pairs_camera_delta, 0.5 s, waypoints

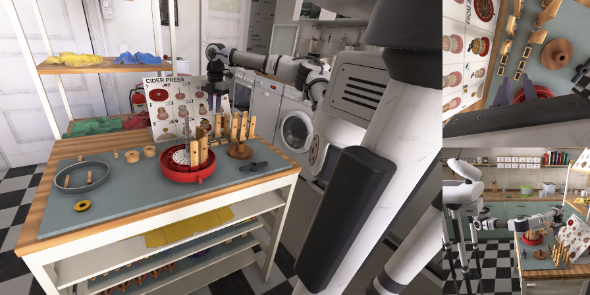R -30 -167 907, -5 87 49, 85 29 -43, 25. Base. Camera 477, 5 -87 -49

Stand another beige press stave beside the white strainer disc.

position x=+17 y=-11 z=+60 rotation rx=-1.5 ry=+27.8 rz=+15.9 grip=+3 | base forward=+0 left=+0 turn_left=+0.0
